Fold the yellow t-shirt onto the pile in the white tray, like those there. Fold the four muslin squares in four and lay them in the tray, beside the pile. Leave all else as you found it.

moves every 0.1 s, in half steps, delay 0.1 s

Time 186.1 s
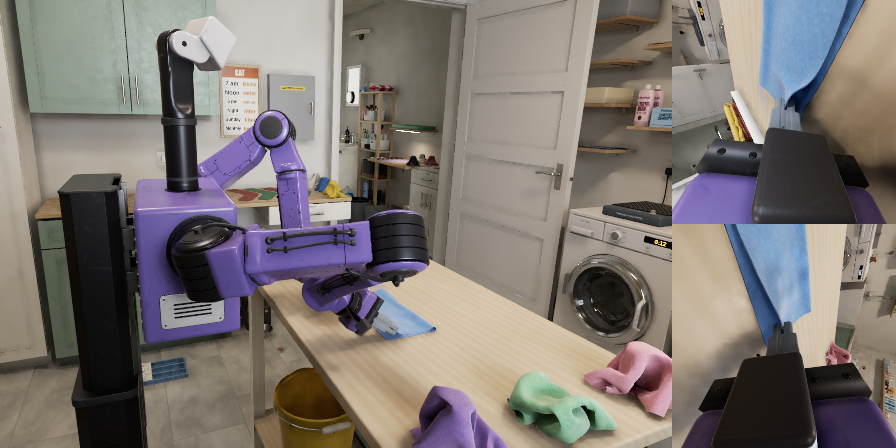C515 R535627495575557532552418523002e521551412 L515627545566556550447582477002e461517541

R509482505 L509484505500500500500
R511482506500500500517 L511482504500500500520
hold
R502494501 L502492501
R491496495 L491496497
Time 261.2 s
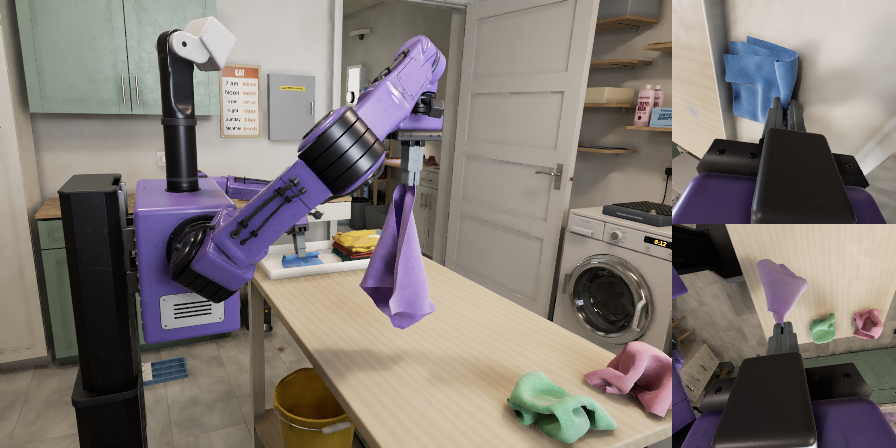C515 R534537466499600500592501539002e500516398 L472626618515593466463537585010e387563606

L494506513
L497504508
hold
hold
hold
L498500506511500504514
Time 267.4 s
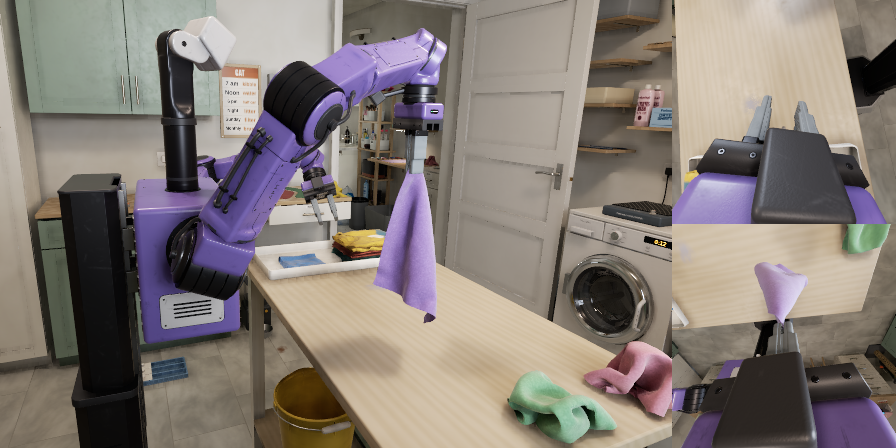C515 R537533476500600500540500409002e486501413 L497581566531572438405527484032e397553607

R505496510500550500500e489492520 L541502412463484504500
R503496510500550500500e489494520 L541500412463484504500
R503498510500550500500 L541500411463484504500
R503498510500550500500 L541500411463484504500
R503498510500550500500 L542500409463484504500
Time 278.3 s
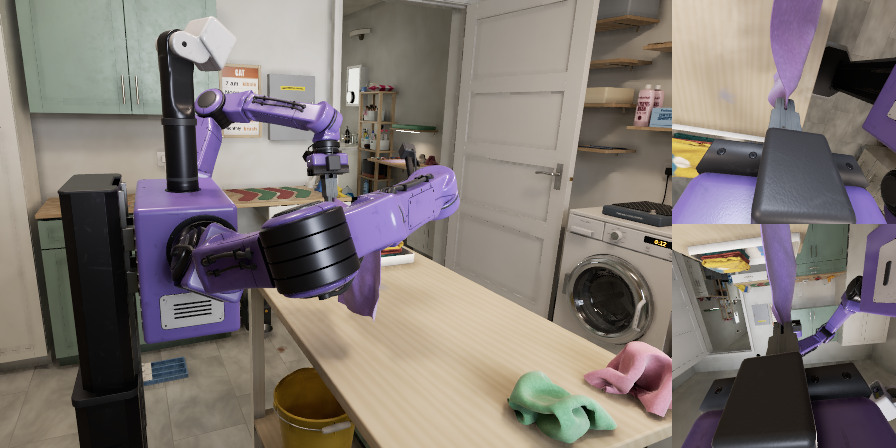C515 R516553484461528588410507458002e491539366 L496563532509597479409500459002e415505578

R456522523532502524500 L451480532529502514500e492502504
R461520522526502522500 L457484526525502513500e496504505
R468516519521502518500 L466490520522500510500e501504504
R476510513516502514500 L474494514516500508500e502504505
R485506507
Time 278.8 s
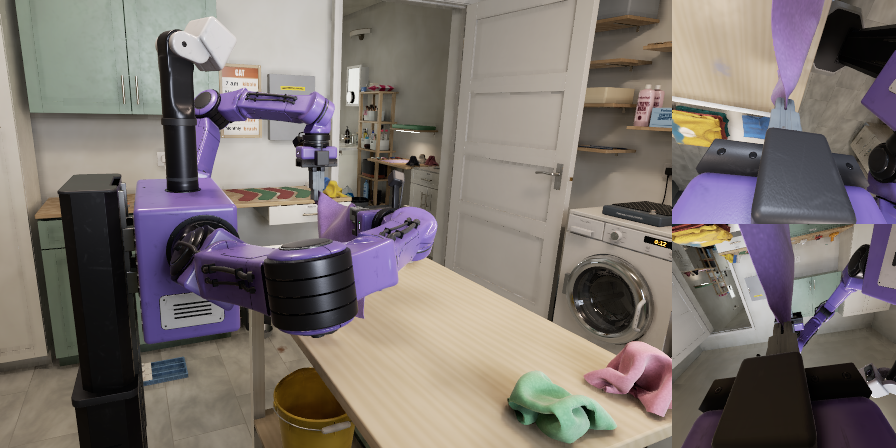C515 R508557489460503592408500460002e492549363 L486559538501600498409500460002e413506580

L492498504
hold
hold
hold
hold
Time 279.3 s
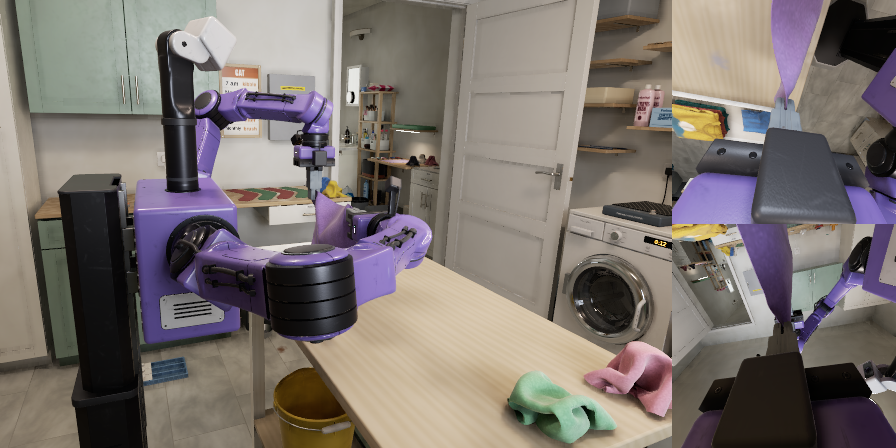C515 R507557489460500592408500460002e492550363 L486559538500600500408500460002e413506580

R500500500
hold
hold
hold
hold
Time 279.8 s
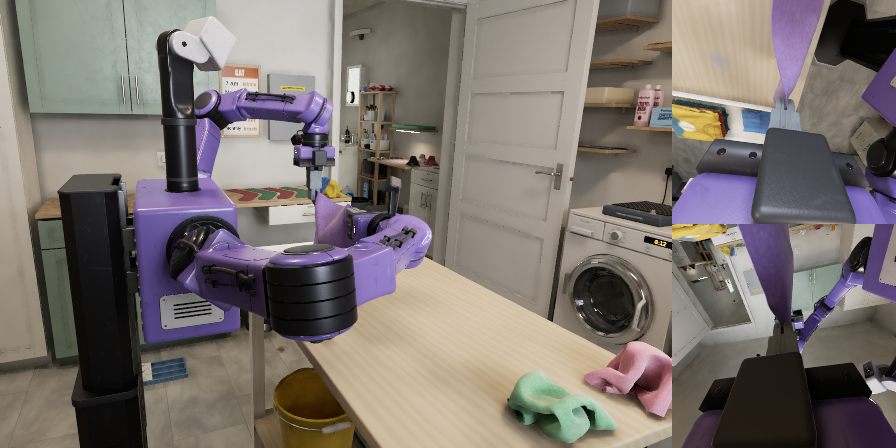C515 R507557489460500592408500460002e492550363 L486559538500600499408500460002e413506580

hold
hold
hold
hold
hold
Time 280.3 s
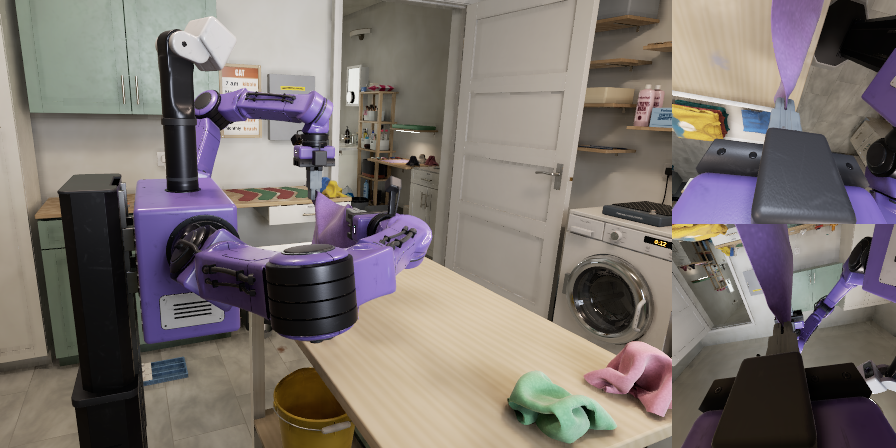C515 R507557489460500592408500460002e492550363 L486559538500600499408500460002e413506580

hold
hold
hold
hold
hold
hold
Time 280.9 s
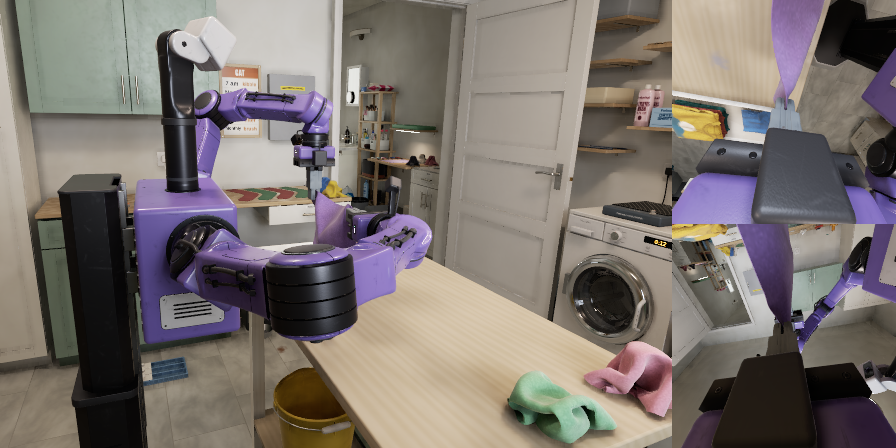C515 R507557489460500592408500460002e492550363 L486559538500600499408500460002e413506580

hold
hold
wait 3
R502510494499500502500 L500508500499500502500
R505520487499500504500 L501520498499500504500e515512512
R511538480497500508500 L503538499498502506500e527522520
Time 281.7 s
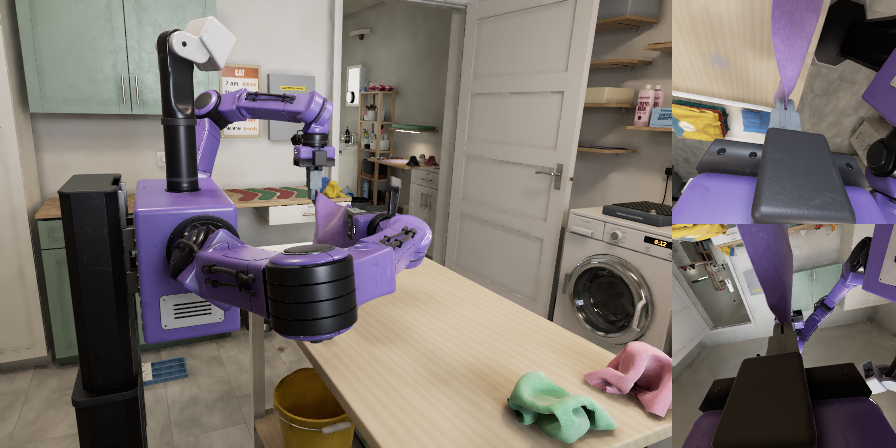C515 R507557489460500592408500460002e492550363 L486559538500600499408500460002e413506580

R518550479497500509500 L508550501497502509500e535526522
R529552491494502513500 L521554507495502513500e544522515
R539548505492504516500 L533550514492500516500e553520506
R547540516492506516500 L546542520492500516500e560516497
R554536523492506516500 L553536524492500516500e561518494
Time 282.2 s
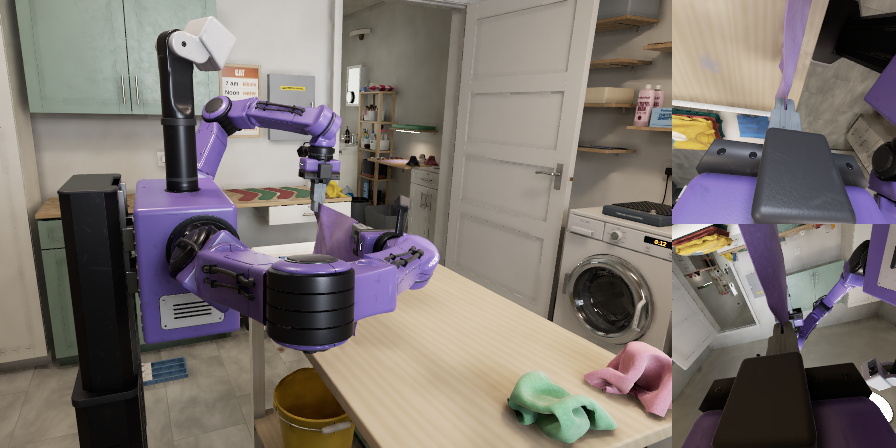C515 R512567486461500592408491461002e494551364 L489569539491600496409491461002e422511583

R557530526493508514500 L557530526494500513500
R559528526492510512500 L559528525494500511500
R560526527492510510500 L559526525496500511500
R560524527492510510500 L560526527497500509500
R560526527495510509500 L560526527497500509500
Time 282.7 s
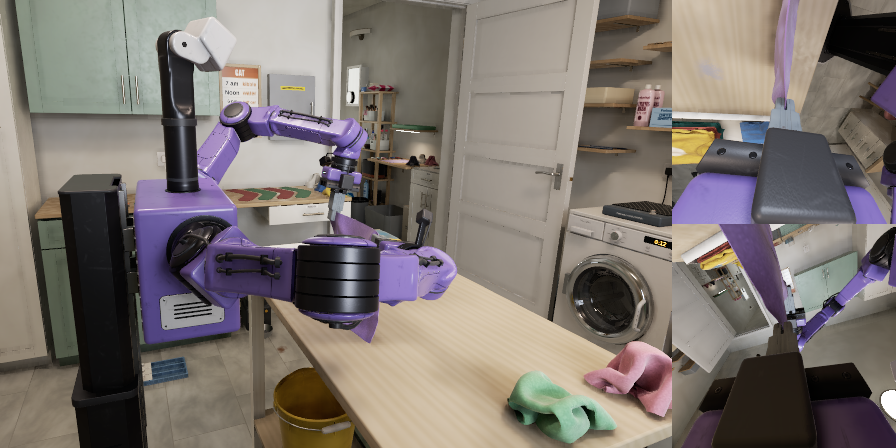C515 R522572491465501594408481466002e500548370 L499574544483598492410481461002e432514581

R560528527496510507500 L560528527
R560530527497508503500 L560530527
R561532525497508501500 L559532526
R559536525498508499500 L559534526
R559536525498508499500 L559538526
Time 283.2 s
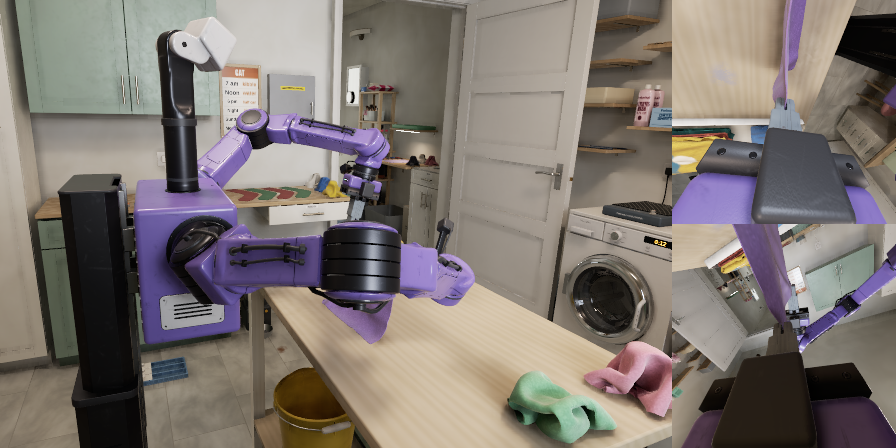C515 R534578496470503595407477472002e507547379 L512580549478597491411476462002e443518577

R557538526499508497500 L559538525501500498500
R557538526499508497500 L557540524
R557540526501508496500 L557540524502500494500
R557540526502506494500 L557540526503500492500
R557542524503506491500 L557540526504500489500
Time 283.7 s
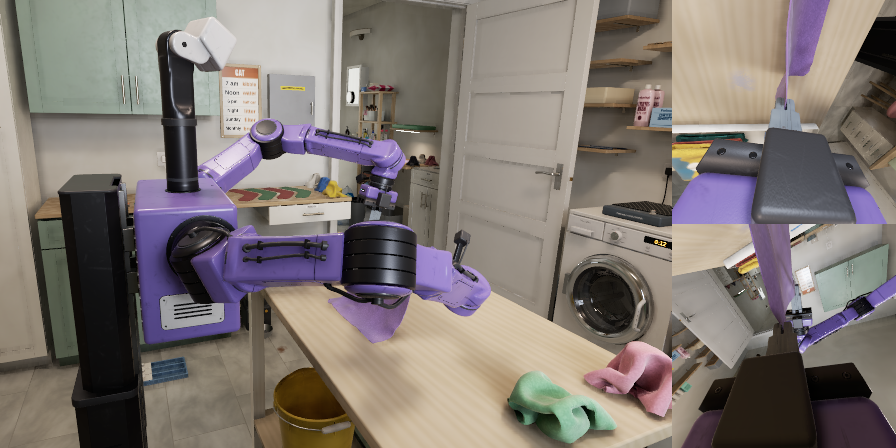C515 R546585501475504597405478476002e513549388 L523588554478597491411477461002e453525574

R555542525505506487500 L555540525505500487500
R555542523505506487500 L555542523507500486500
R553542524505504485500 L554540523508500484500
R550540521505504487500 L550538521507500486500
R542536519504504489500 L544534519505500487500
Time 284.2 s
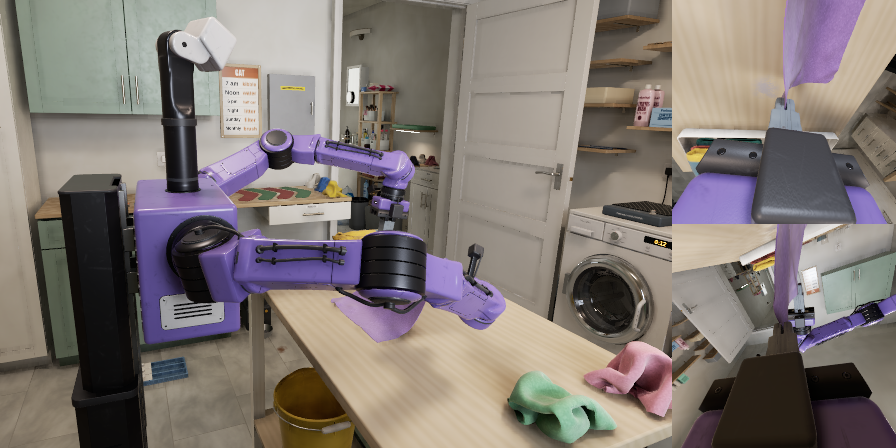C515 R559595507478503598403487478002e519557400 L535597559487599495409486461002e460533571

R533528515505504491500 L535528514504500489500
R524520510 L526520511503500491500
R514512507502502494500 L514512507
hold
hold
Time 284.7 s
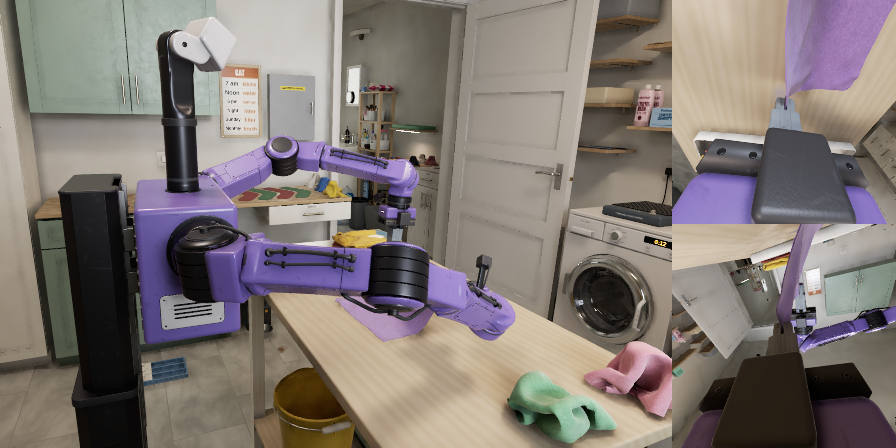C515 R564600509480501598402493480002e521561405 L541602562493600497408493460002e462536570

hold
hold
R499500497501496496500 L498500499501498496500
R495502496503490491500 L494502498505498491500e483488518
R491504495508482482500 L487504495508496484500
R486506493511476474500 L480506491509496480500
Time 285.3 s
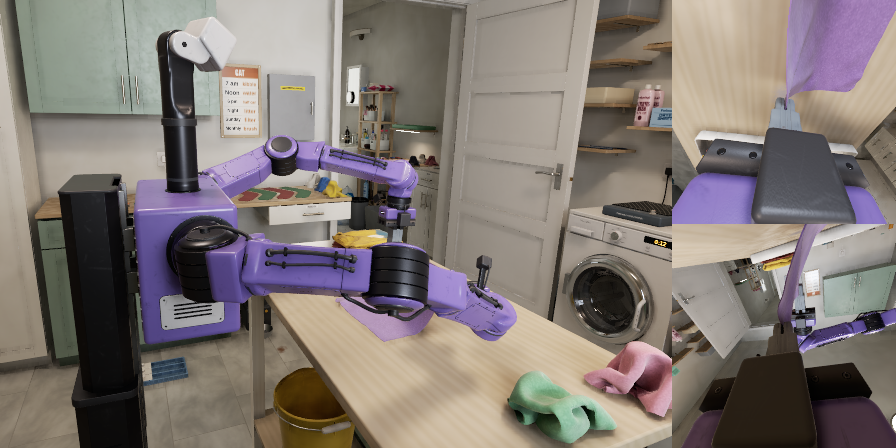C515 R564600509478501598403495478002e521561405 L541602562495600498409495460002e461535571

R482508490512472470500 L476506490510496476500
R480508489511470468500 L473508486511496474500
R479510488511470468500 L473508486513496475500
R477510488511470468500 L471508486513496475500
R473510486511470468500 L468510487510496476500
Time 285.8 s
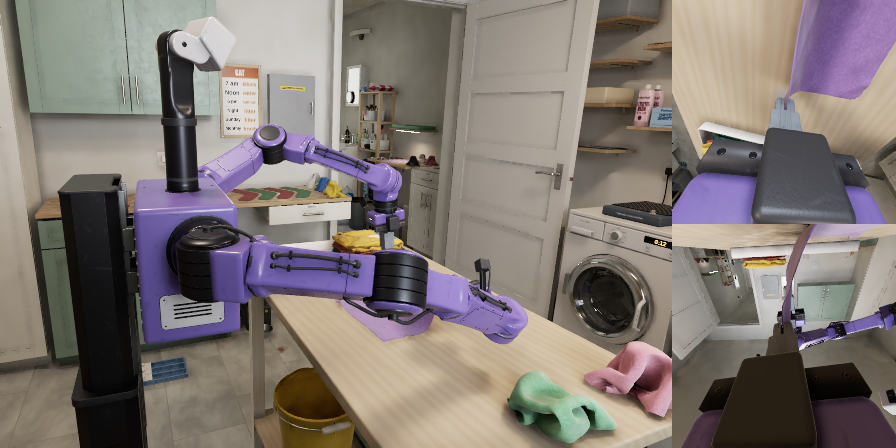C515 R561602507459500591410518460002e522567412 L537604560513599507411514457002e451526577

R474510485510472465500 L467510485510496476500
R469510485509474463500 L465510484510498478500
R467510485507476462500 L464508481510500478500e465470503
R464510481507478460500 L462508481511500480500e466470499
R462510481505478460500 L462510481511500480500
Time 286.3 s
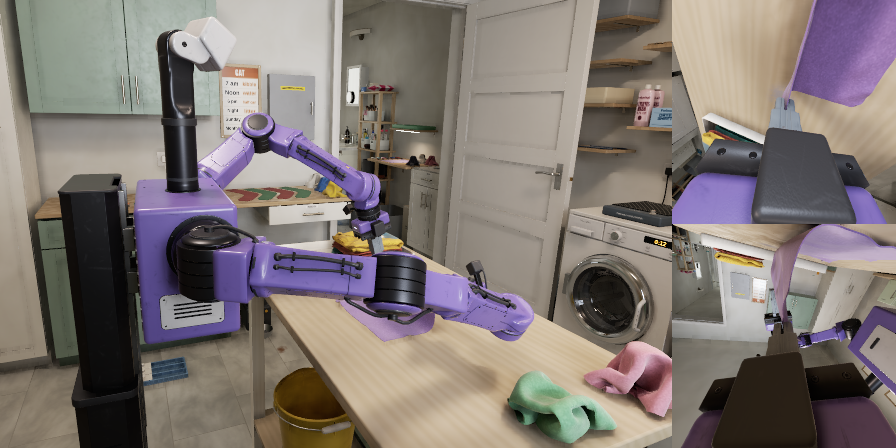C515 R556603505445506583425539447002e522567415 L531606557527595514415530457002e444520578

R460512480505478460500 L462510481511500480500
R462512481505478460500 L462512481510500478500
R462514481505478460500 L462512481510500478500
R464516481504480459500 L464514481512500479500
R464520481502482458500 L464518481512500479500e493472470
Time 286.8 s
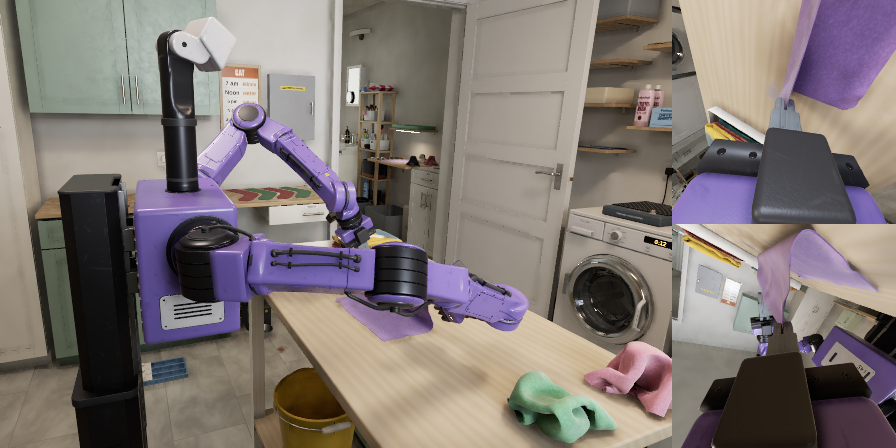C515 R547606500436521574450562439002e522561411 L523608553542588521421547460002e438512575

R464524481502484456500 L466522482512500479500e502478471
R466528482502486456500 L466528482512500477500e509486474
R466532482502486456500 L465530484512500477500
R468536483500488456500 L468532483512500477500
R470534483500488456500 L470532483512500477500
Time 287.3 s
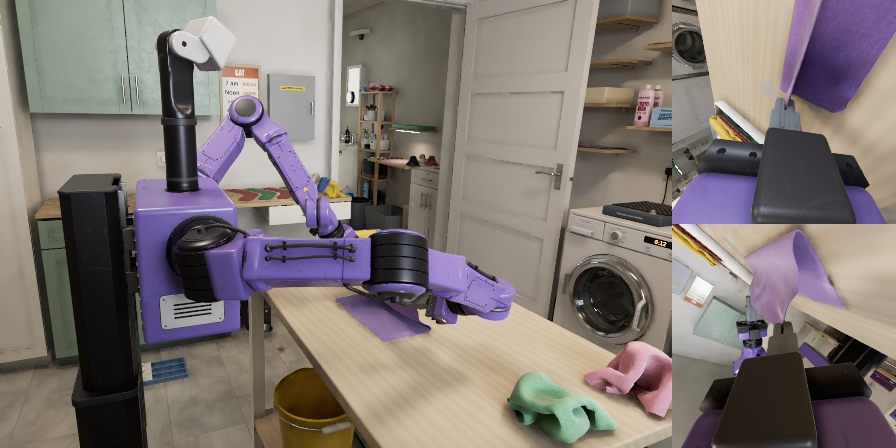C515 R540612497438539568476574437002e520555405 L516613550555579529430562465002e440509569

R474536485500488456500 L472534484510500476500
R473538486503490454500 L473536486510500476500
R473542486505492455500 L473538486510500476500
R473544486507494456500 L474540485510500478500
R475542487505496460500e485496459 L475540485509502480500
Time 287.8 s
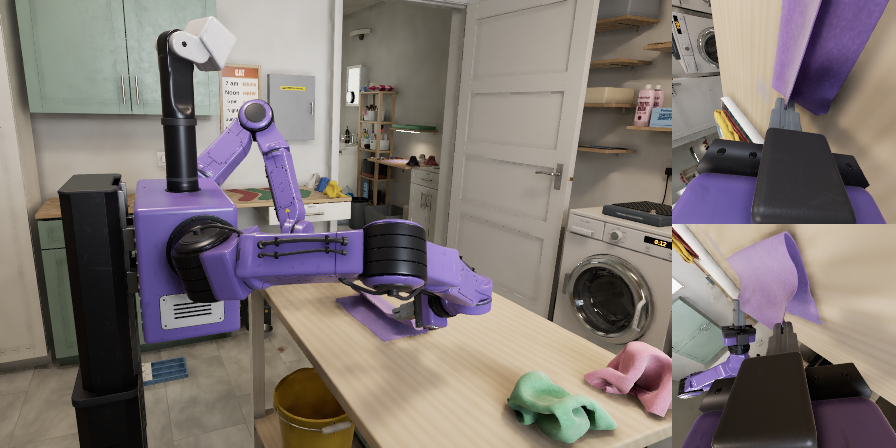C515 R535619494448555565504578437002e518551398 L510620547566567534440574470002e449514566

R480538489506498464500 L479536487508502484500
R486530493503498472500 L484528490506502487500
R491522495503498478500 L489520494503500491500
L495512496502500494500
L498506499501500496500
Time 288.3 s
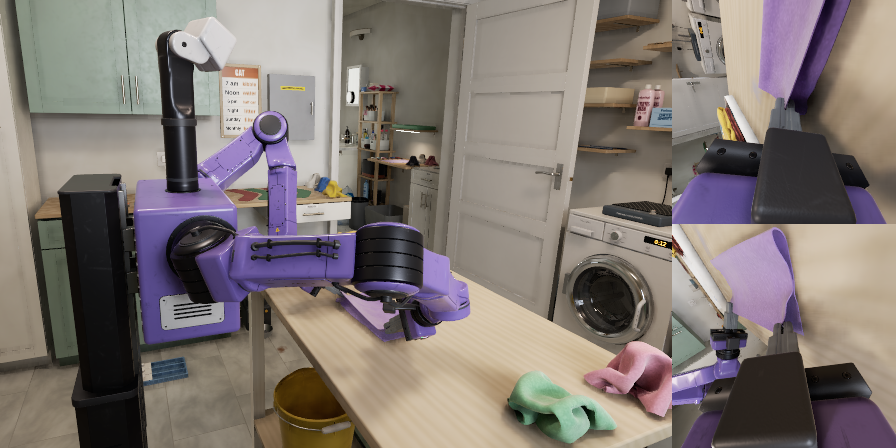C515 R531626492460563566522577440002e516551393 L507626545573558537448581474002e457520562

R498502499
R498500499501500498500
hold
hold
R500500500
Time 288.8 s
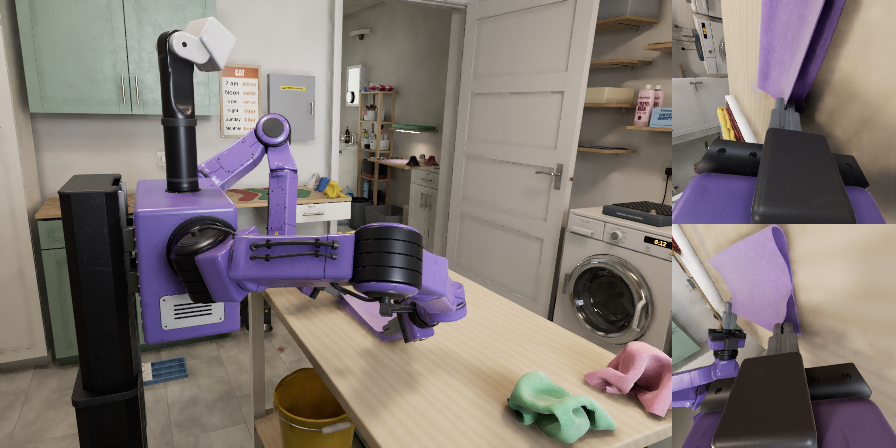C515 R531627492461564567524577441002e515551392 L506627545573557537449582474002e457521562

R501498503 L502498501
R504494508 L505494504
R502490511500500500514 L509490505500498500514
R500488513 L509486505
R498488512500500500511 L507488504499500502510
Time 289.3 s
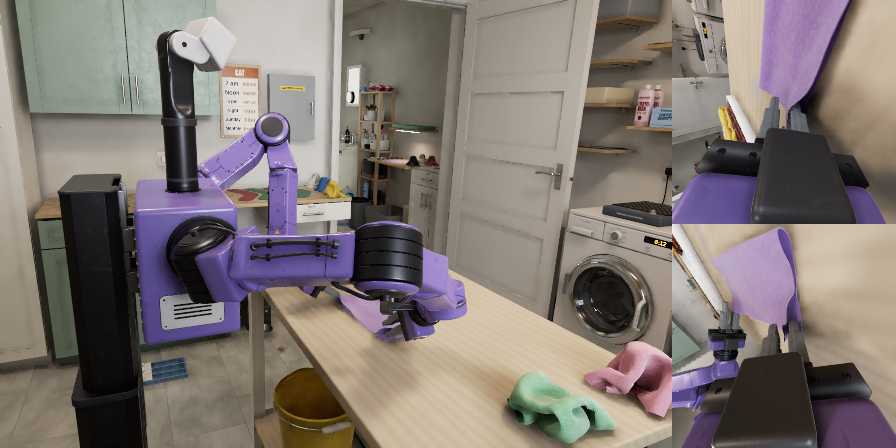C515 R532626493461564567524577441016e516550393 L507626545573557537449582474016e457520562

L506490502499500502500
R501494498 L498492499498500506500
R507496486 L485496495495500509500
R514496473 L472496490492500516500
R519494464 L463496485488500521500
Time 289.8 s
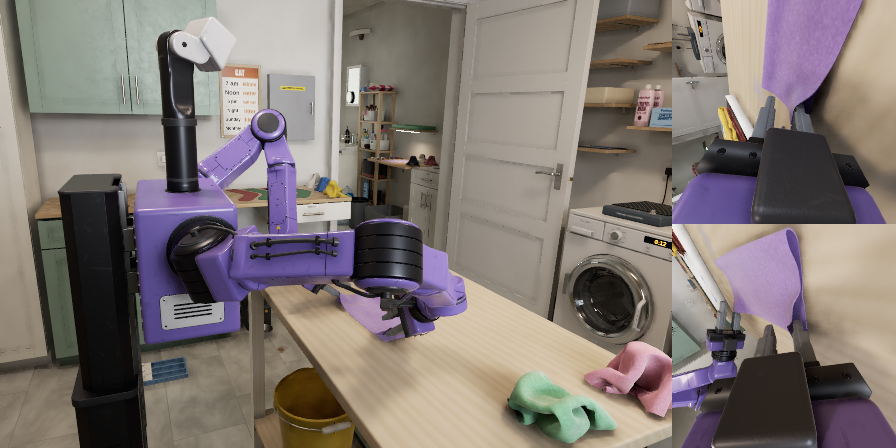C515 R532624493461564567524577441026e515550393 L506624545570562536445579472027e453517563

R520490460 L458490486487500525500
R519482462 L458484488486500527500
R514476471496500499504 L463478496487500525500
R508470482491500495500 L476474502488502523500
R504462495483502488508 L485468512488502523500
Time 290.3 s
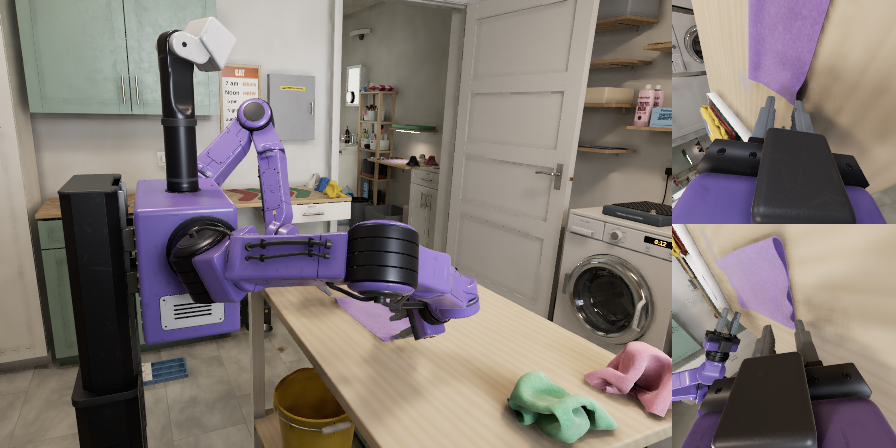C515 R536621486462565566525576440030e513548388 L499621543558575530433566466027e443510567

R501452504475504481500 L488460521489504526500e421472534
R498448512468504476508 L490454528486506529503
R497452516464506475500e483414538 L490450535485506531500
R497464522464506475509 L493448540483506532500
R497478533464506477500 L495446545485506531500
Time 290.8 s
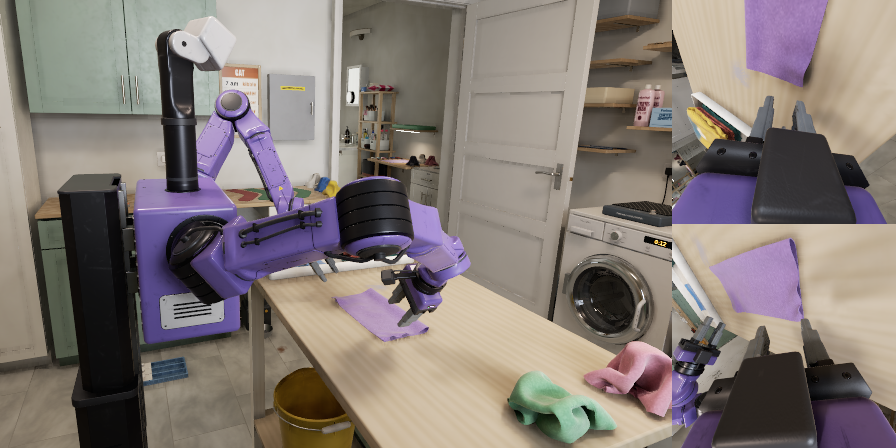C515 R535612487473580553532560426056e511536392 L497613548545587522422550463030e429506573

R493490551463504479508 L498448550483506530500
R488500572464504481500 L501450558486504529500
R482506589465504484506 L506454563487502525500
R477510598468504487500 L510458565490500524500
R476512600468504487509 L513464561490500522503
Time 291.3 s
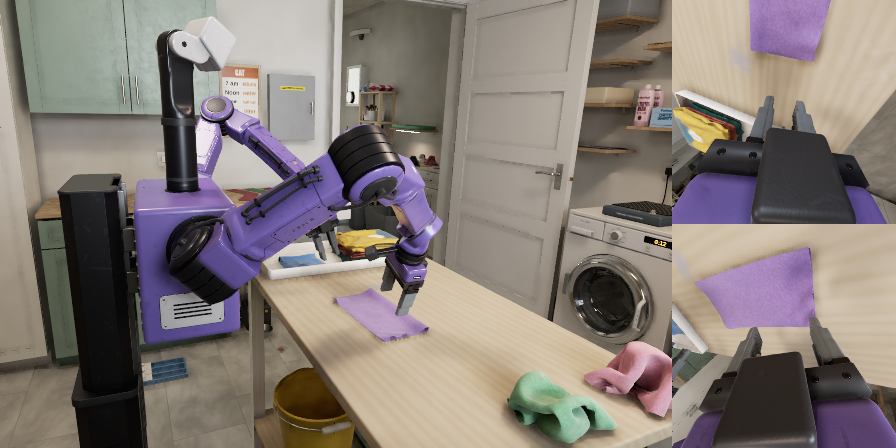C515 R534611500486594532536535413070e509522412 L497603559528595512413530461030e416510583

R477516598468506487500 L518470557490500524500
R479526592468504487504e471506646 L525476555487500525500e525526519
R480542584470504488500e472524636 L534486554485500525500e543528517
R485558569473504486500e476536619 L539494547484502522500
R488568549479504488500 L538498536485500518500
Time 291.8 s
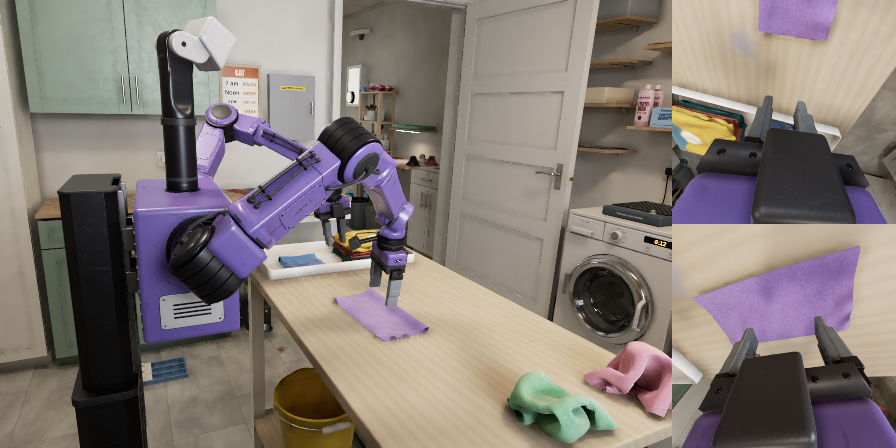C515 R530616518494599511535512407083e504520442 L502598571511599503409512460033e418515588

R492566531484502490500 L532500524487500514500
R495554515489502494500 L525500515490500509500
R498538506493500496503 L516498508494500506500
R499522502
hold
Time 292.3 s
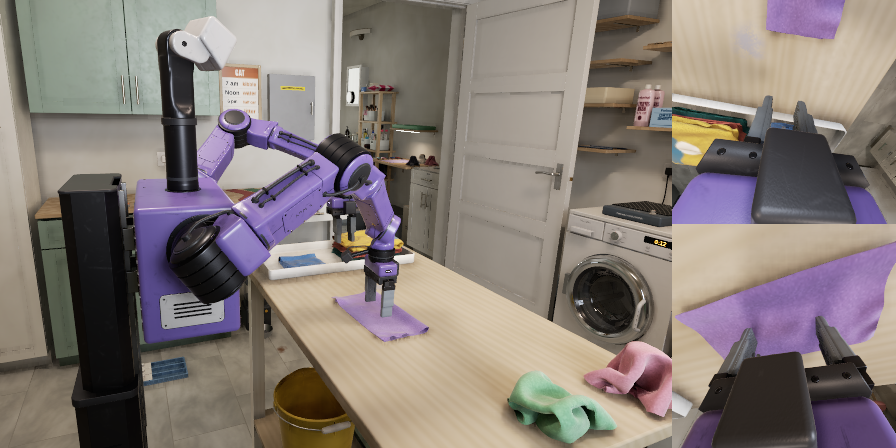C515 R528628523500600500534500406086e501527457 L507598575503600496409501460033e426519589

hold
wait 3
R500506500
R500512500500502500500
R500512500
hold
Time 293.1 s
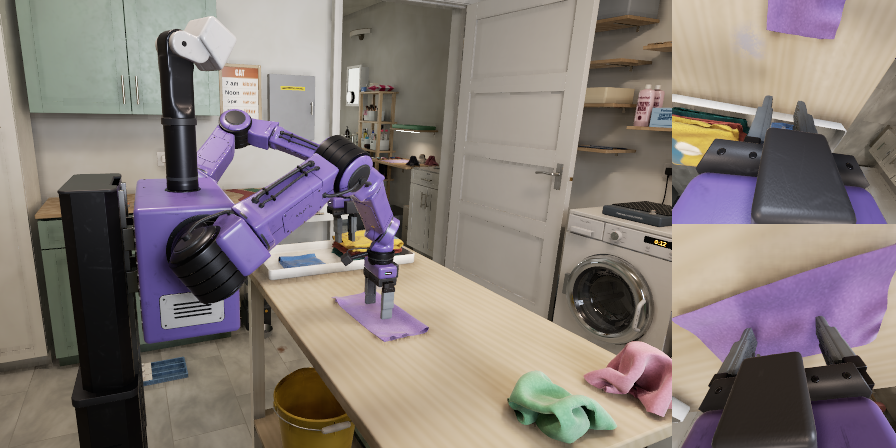C515 R528629523500600500533500406086e501528459 L508598575502600495409500459033e427519589

hold
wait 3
R500502500
R500504500
R501506498
hold
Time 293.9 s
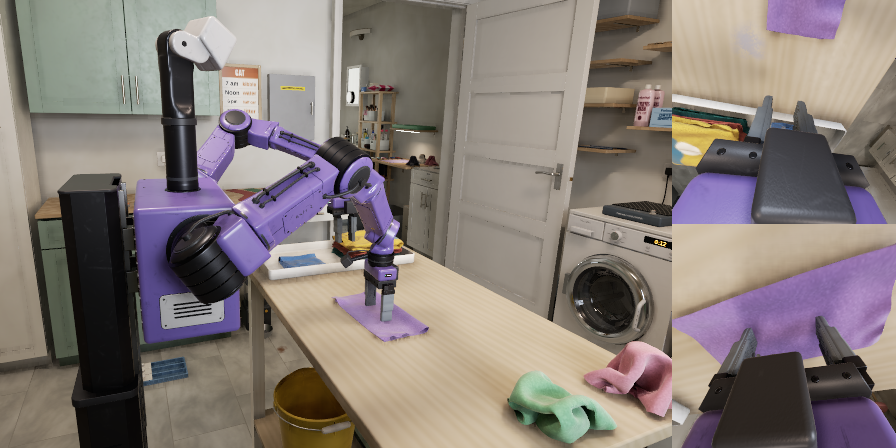C515 R528630524500600500533500406086e501529459 L508598575502600495409500459033e427519589

R500504500
R500502500500496500500
R500502500500488500497
R500504500500478500500
R500504500500468500500
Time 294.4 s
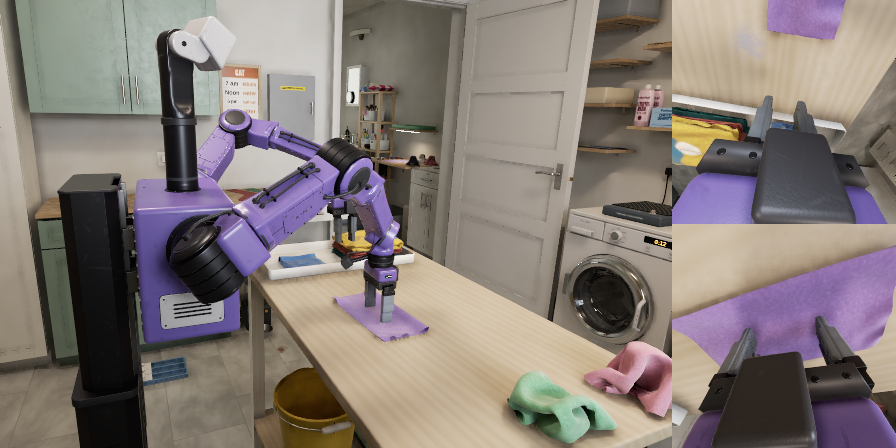C515 R528631523500600500536500407083e502529459 L507598575502600495409500459033e427519589

R502502501500458500500
R502502501500454500500
R502504501500452500500
R501504498500452500500
R501504498500450500503
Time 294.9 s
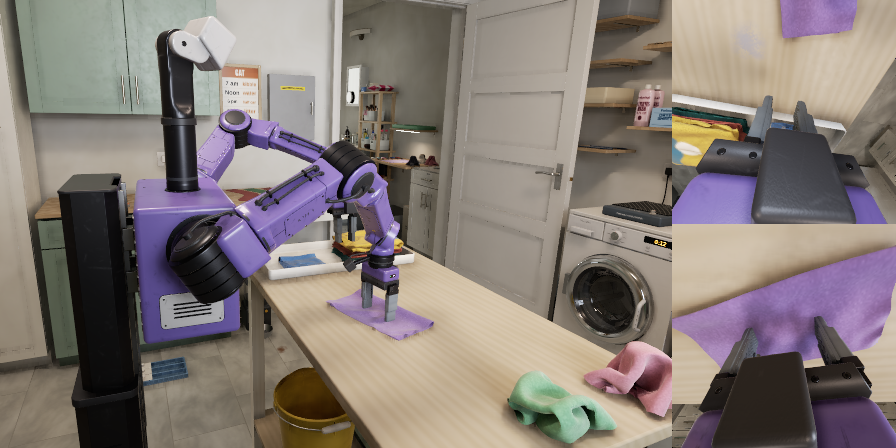C515 R529631524500600500558500419083e503531458 L508598575502600495409500459033e427519589

R501504498500450500500
R500504500499450502497
R502504501499452502500
R502504501500452500500
R502504501500452500496
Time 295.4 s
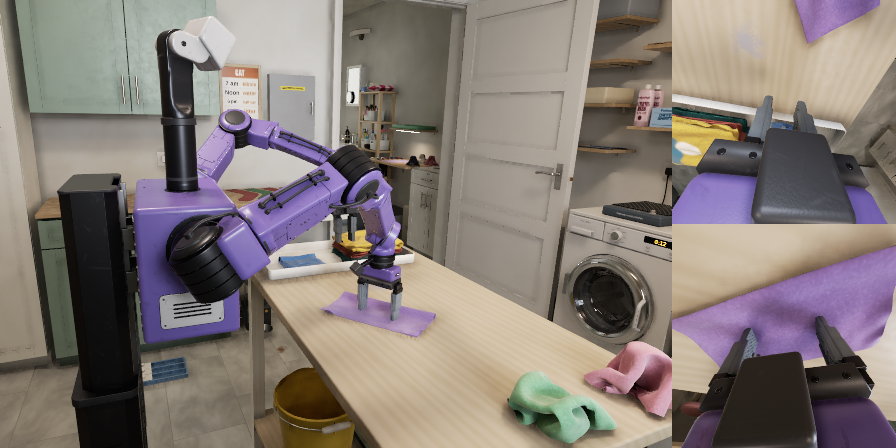C515 R529631523500600500584500445086e506533455 L507598575502600495409500459033e427519589

R500504500500450500509
R500504500500450500500
R501504498500452500500
R503504499500452500500
R502504501500452500500
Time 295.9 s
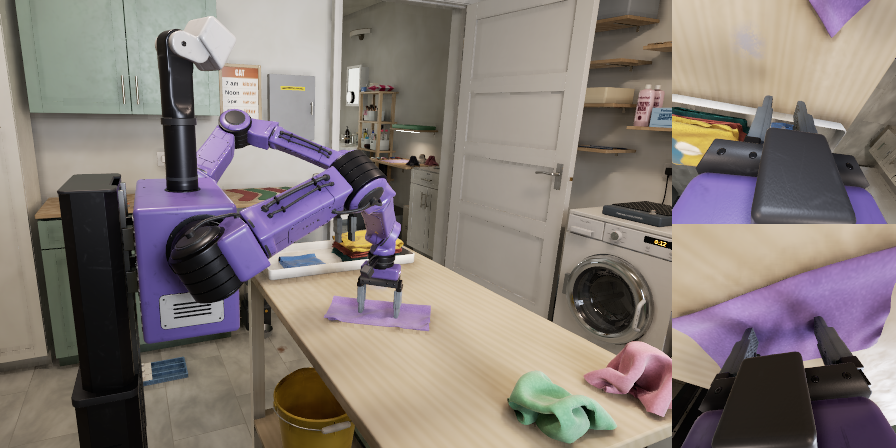C515 R529631523500600500596500473082e508534454 L507598575502600495409500459033e427519589

R502504501500450500500
R500504500500450500500
R501506498500450500500
R501506498500452500500
R501504498499452502500
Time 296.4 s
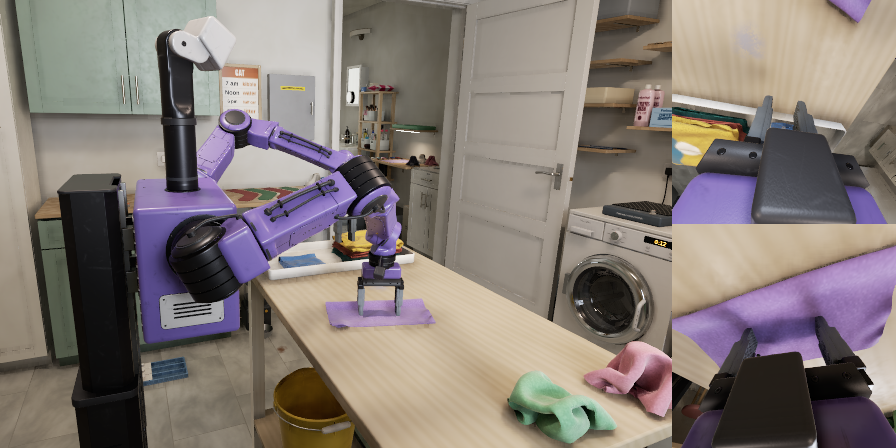C515 R529631524500600500600500506085e510537452 L507598575502600495409500459033e427519589

R500506500499454502500
R502506501500458500500
R500506500500464500500
R500506500500470500500
R500506500499480502500
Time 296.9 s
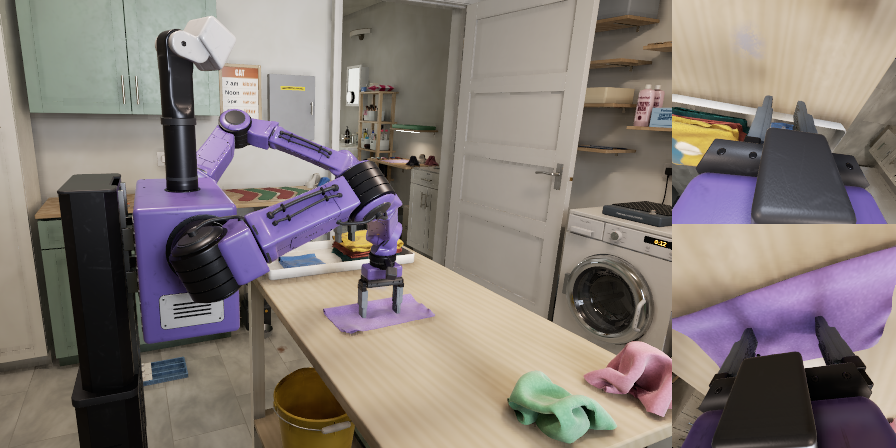C515 R529631523500600500594500535085e511539451 L507598575502600495409500459033e427519589

hold
hold
R498506499500498500500
hold
hold
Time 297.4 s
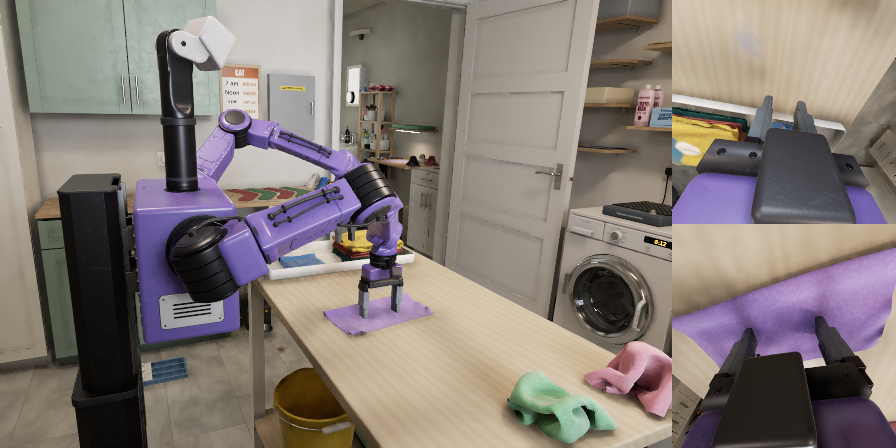C515 R530631523500600500590500543085e512539450 L507598575502600495409500459033e427519589

hold
R500488500499498502497 L508504496
R502472501499496502492 L518510491500498500500
R509458503 L538520481499496502500
R516452503502496501490 L555530470500494500500
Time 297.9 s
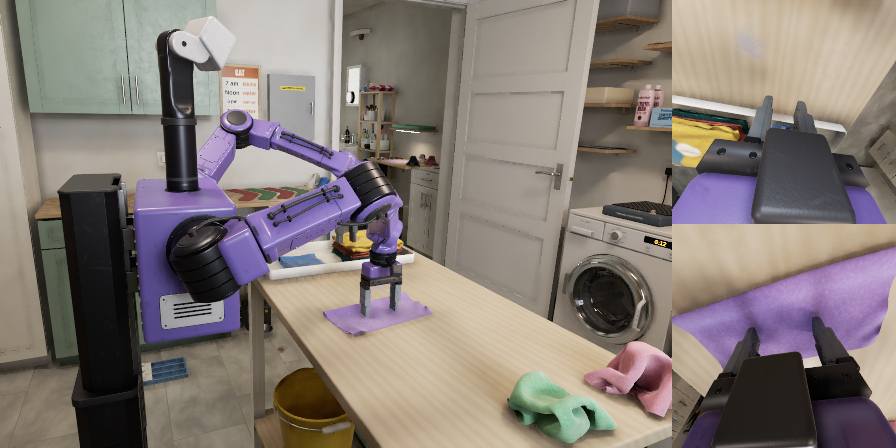C515 R530628524499600500590501544077e511538450 L510599574502600495409500459033e429519588

R532458500502494501500 L569536460500492500500
R547468497504494501492 L575538454500492500500
R561478494504494501500 L578540453500492500500
R566484491504496501492 L578540451
R571486491504496501500e515530493 L578540451499494497500
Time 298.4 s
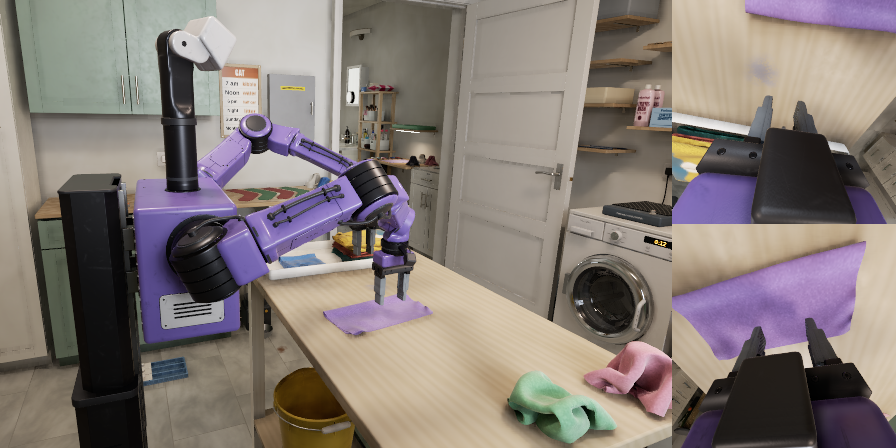C515 R537622523499600501588500547050e512538448 L523606567501600496411499454033e442521582

R573488491504496501489 L576542450499494497500
R572492495504496501500 L576544452501494498500
R570496501504496501497 L573548453501494498500
R562502511 L571552454
R556510517502498501497 L566556457
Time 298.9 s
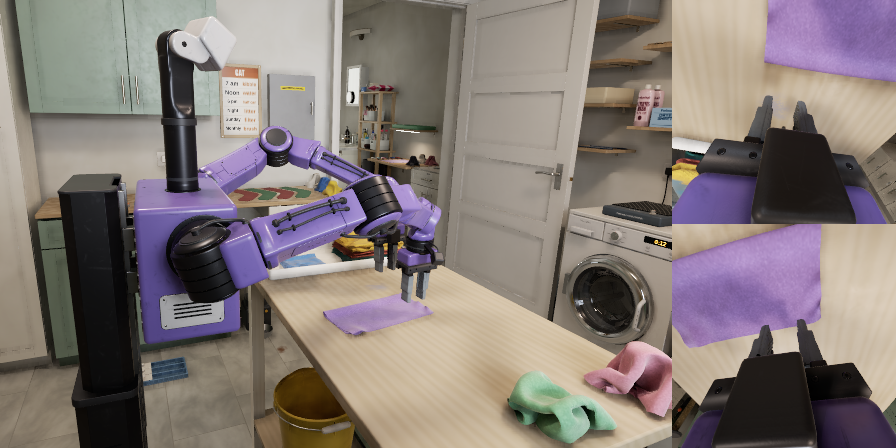C515 R552620522497600504587501550037e514544448 L538614557502600496413499451033e457529572

R546524520 L558556461
R538534519 L547552468
R526536517 L533544478
R516534514 L522534486
R508522509 L511520493
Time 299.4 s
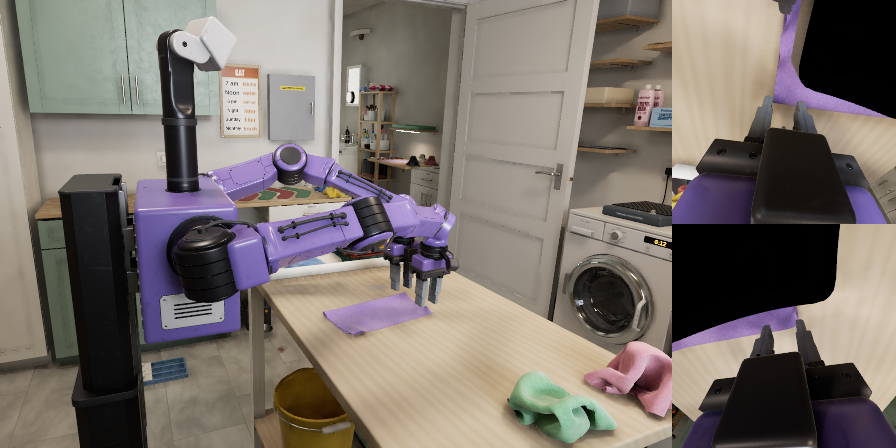C515 R560625526496600504586501550034e512554457 L548625551502600496413500451033e468540563

hold
L503504499
L500502500500498500500
L500500500
hold
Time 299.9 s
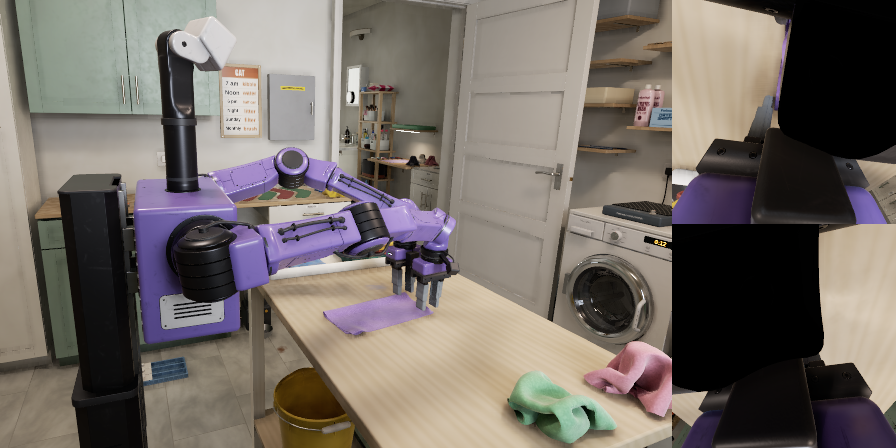C515 R561627527497600505586500550034e511558459 L549627550502600496413500450033e469543562

R500500500
R500504500 L500502500
R502510501 L500510500
R504516501 L500516500
R504518501 L501518498
R502516501 L501516498
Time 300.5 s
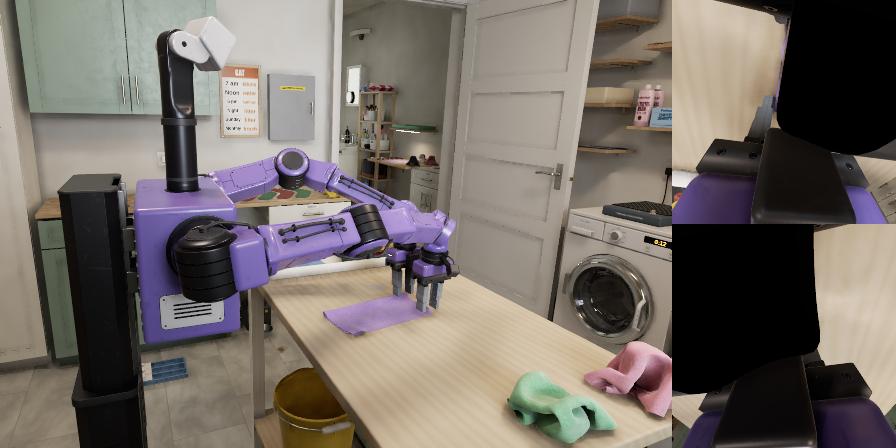C515 R561629527497600505586500550034e511559460 L549629550502600496413500450033e470544562

hold
R500504500
hold
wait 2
R500502500 L500502500
R500506500 L500504500
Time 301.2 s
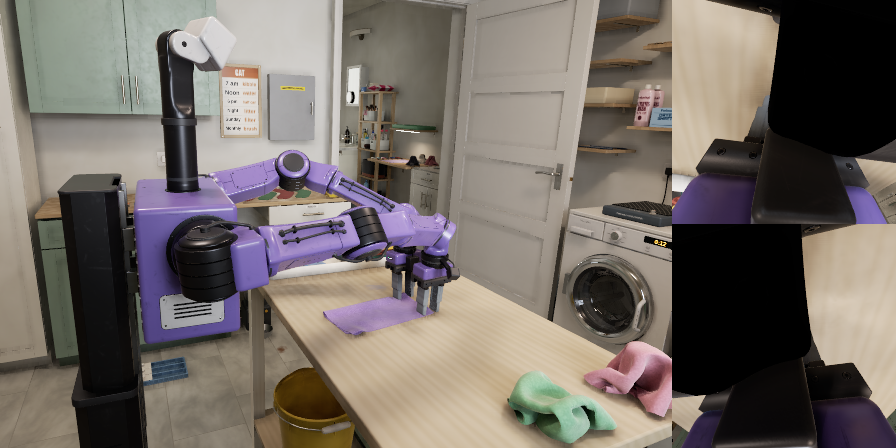C515 R561630527497600505586500550034e511560461 L549630550502600496413500450033e470544562

R500508500 L500506500
R500510500 L500508500
R500510500500500500497 L500508500
R500514500500500500508 L500510500
R499512502 L501510498
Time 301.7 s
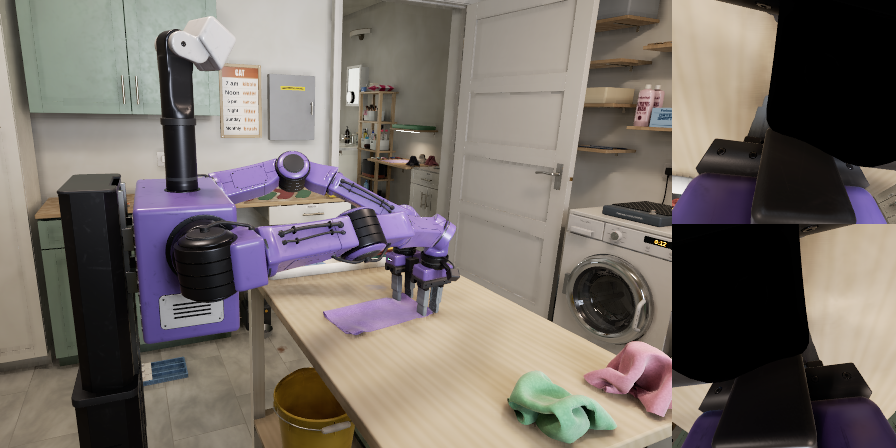C515 R561631527497600505586500550031e510561461 L549631550503600496413500450033e470545562

R498510499 L499514497
R494510498500500500496 L497514497498500499495
R494510498 L495512496
R496510499500500500496 L495510496500500500496
R494510498 L493510496
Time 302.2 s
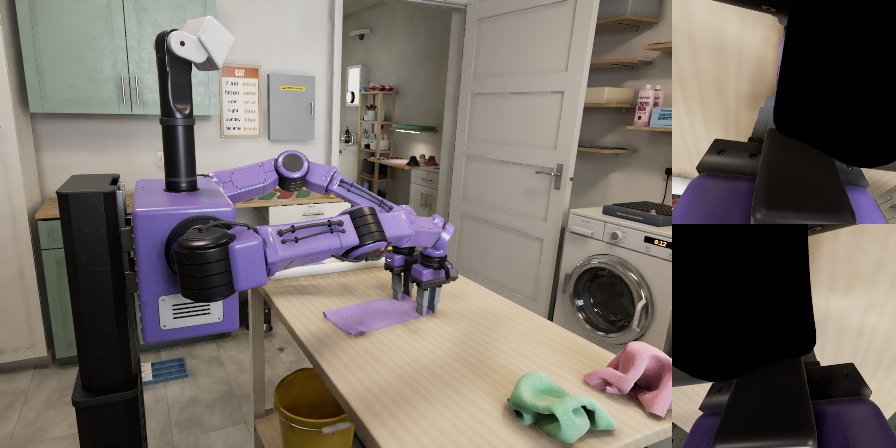C515 R560631527497600505586500550023e511560460 L548631549503600495414500450023e470545562

R495510496500500500496 L495510496500500500496
R495508496 L493510496
R495508496500500500496 L493508496500500500496
R491510495 L489508494
R491510495500500500493 L491510495500500500493
